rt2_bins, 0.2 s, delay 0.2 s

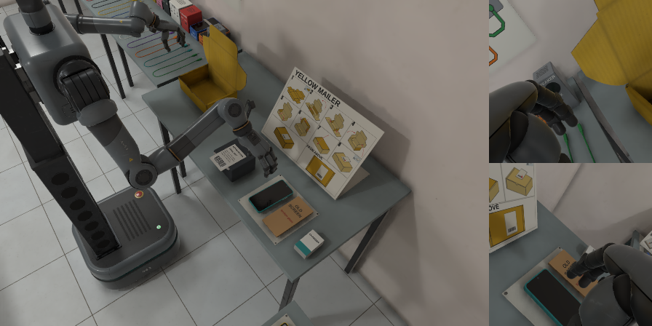R 489 -475 129, 6 -4 -100, 22 -97 5, 88, tips 17 -6 124, 28 99 125, 6 99 125, -17 99 121. L 546 265 144, 8 -8 -99, -100 -4 -8, 50, tips 17 -13 123, 27 -80 125, 6 -80 125, -16 -80 121. Base. Camera -12 -1083 1125, 35 50 -79, 83 -56 1

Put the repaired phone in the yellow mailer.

0 129 114 117 130 130 116 13 128 128 128 128 128 128 128 128 128 128 128 128 128 128 128 128 128 128 123 128 128 128 128 128 128 128 128 128 128 128 128 128 128 128
